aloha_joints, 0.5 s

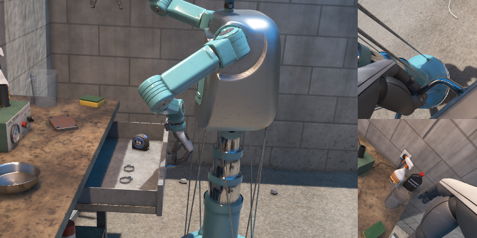R joints 105 30 -53 86 65 -109 44, 535 -190 598, 0 0 -100, 100 0 0, 96, tips 15 -12 123, 21 106 124, 4 106 125. L joints 66 25 -122 116 57 -64 -77, 218 120 41, 42 0 -91, 91 1 42, 0, tips 15 -44 123, 21 -50 125, 4 -45 123. Torso joints 384. Camera 214 1714 799, 0 -94 -34, -100 -2 5
[1.149, 0.445, -2.131, 2.023, 0.987, -1.109, -1.344, 0.00, 0.015, -0.044, 0.123, 0.021, -0.050, 0.125, 0.004, -0.045, 0.123, 1.830, 0.529, -0.932, 1.504, 1.127, -1.906, 0.770, 1.00, 0.015, -0.012, 0.123, 0.021, 0.106, 0.124, 0.004, 0.106, 0.125, 0.384]

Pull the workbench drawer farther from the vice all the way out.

[1.123, 0.441, -2.138, 2.042, 1.055, -1.104, -1.357, 0.00, 0.020, -0.078, 0.102, 0.019, -0.025, 0.110, 0.005, -0.037, 0.117, 1.830, 0.531, -0.931, 1.509, 1.128, -1.908, 0.773, 1.00, 0.015, -0.012, 0.123, 0.021, 0.106, 0.124, 0.004, 0.106, 0.125, 0.384]
